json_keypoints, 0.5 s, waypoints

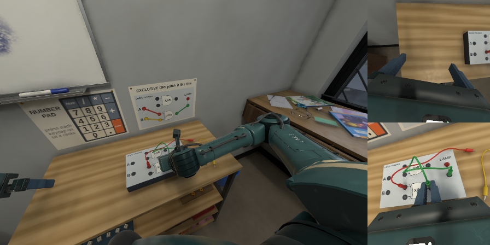R 439 -110 874, 70 3 -71, 2 -100 -2, 11. L 431 296 960, 48 -13 -87, -27 -96 0, 110. Base. Camera 110 -34 1290, 75 -32 -58, -39 -92 0
{"right": {"points": [354.9, -113.7, 958.8, 438.8, -94.8, 873.8, 439.6, -125.4, 873.2]}, "left": {"points": [373.7, 311.6, 1064.5, 413.7, 233.3, 960.1, 448.4, 358.6, 960.5]}, "base": [0.0, 0.0, 0.000]}

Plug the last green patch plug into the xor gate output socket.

{"right": {"points": [354.8, -113.7, 952.7, 439.0, -100.1, 867.7, 439.5, -120.1, 867.3]}, "left": {"points": [373.4, 311.1, 1064.2, 413.5, 232.9, 959.8, 448.2, 358.2, 960.3]}, "base": [-0.1, 0.0, 0.000]}
